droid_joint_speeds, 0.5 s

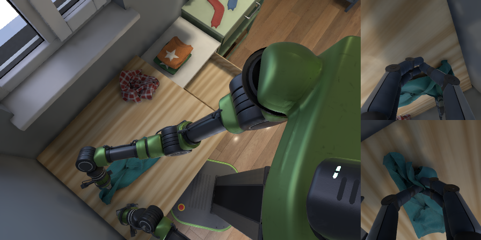R joints -22 24 62 37 -95 66, 548 39 839, 11 6 -99, 69 -72 4, 0, tips 0 -4 141, 12 6 144, -12 6 144. L joints -22 -23 107 -42 -43 -113, 420 145 822, 29 -8 -95, 90 36 24, 0, tips 0 5 143, 12 -3 146, -12 -5 146. Torso joints 708. Base. Camera 235 4 1918, 3 -28 -96, -98 -20 3

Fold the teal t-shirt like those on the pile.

[0.05, 0.05, -0.06, -0.02, 0.01, -0.13, 1.00, 0.000, 0.000, 0.000, 0.000, 0.000, 0.000, 0.000, 0.000, 0.000, -0.01, 0.03, 0.02, 0.07, -0.06, -0.15, 1.00, 0.000, 0.000, 0.000, 0.000, 0.000, 0.000, 0.000, 0.003, 0.000, 0.000, 0.000, 0.000, 0.000]
